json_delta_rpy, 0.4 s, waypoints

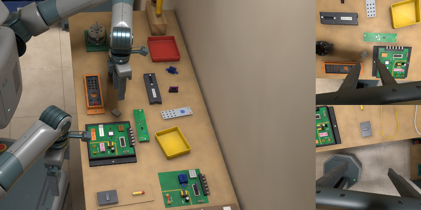R 395 -343 950, 0 0 -100, 0 -100 0, 128. L 513 64 934, 0 0 -100, 45 -89 0, 50. Camera 670 -1150 2207, 0 68 -73, 99 11 10

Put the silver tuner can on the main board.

{"right": {"position": {"x": -0.1, "y": -0.2, "z": 0.0}, "rotation": {"roll": -0.1, "pitch": -0.1, "yaw": 0.0}}, "left": {"position": {"x": -9.4, "y": 19.6, "z": -88.7}, "rotation": {"roll": 0.2, "pitch": 0.0, "yaw": 30.7}}}
